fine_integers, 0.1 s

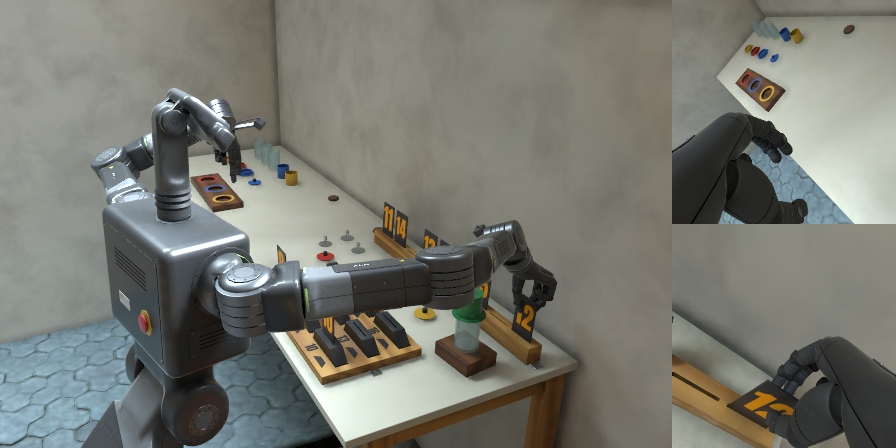R 695 -329 126, 0 0 -100, 97 -25 0, 22, tips 15 29 124, 24 65 125, 6 65 125, -10 41 66, -22 39 60. L 425 500 290, 0 0 -100, -57 -82 0, 49, tips 15 -15 125, 24 -79 126, 6 -78 125, -10 -40 66, -21 -39 60. Base. Camera -403 -976 850, 58 71 -40, 77 -64 -1
69510,-32905,12577,24868,19169,-47,2165,1482,2865,12423,2380,6520,12530,609,6540,12549,-1021,4063,6590,-2164,3859,5969,42494,49976,28968,29961,-9405,30,4853,1504,-1496,12451,2392,-7877,12573,626,-7820,12525,-1005,-4014,6626,-2112,-3927,5958,0,0,0

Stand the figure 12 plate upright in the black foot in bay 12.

69487,-32861,12589,24878,19164,-49,2008,1481,3117,12423,2379,6272,12530,608,6292,12548,-1024,4068,6593,-2137,3854,5971,42507,49971,28957,29949,-9403,26,4847,1515,-1451,12451,2388,-7835,12571,621,-7752,12518,-1016,-4043,6557,-2078,-3931,5961,17,12,0
